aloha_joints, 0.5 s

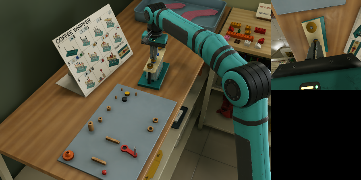R joints 57 18 79 0 83 46, 484 -658 140, 0 0 -100, 97 -23 0, 6. Camera 458 527 980, 7 -74 -67, -100 -10 1
[0.999, 0.321, 1.374, 0.000, 1.446, 0.800, 0.05]

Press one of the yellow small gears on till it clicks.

[0.998, 0.326, 1.407, -0.001, 1.408, 0.801, 0.07]
